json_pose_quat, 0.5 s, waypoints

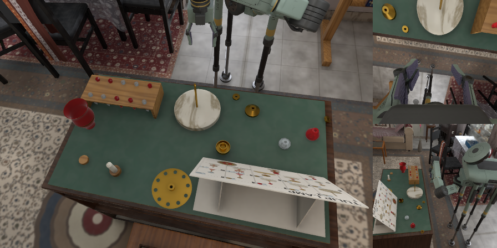R 519 -70 222, 7 3 -100, 30 -95 -1, 76. Base. Camera 1199 203 920, -41 -25 -88, -37 93 -9
{"arm": {"position": [0.519, -0.070, 0.222], "rotation": [0.009, -0.988, -0.152, -0.036], "gripper": 0.076}, "base": [0.000, 0.000, 0.000]}

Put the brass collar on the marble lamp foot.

{"arm": {"position": [0.598, 0.096, 0.147], "rotation": [0.033, -0.957, -0.280, -0.066]}}
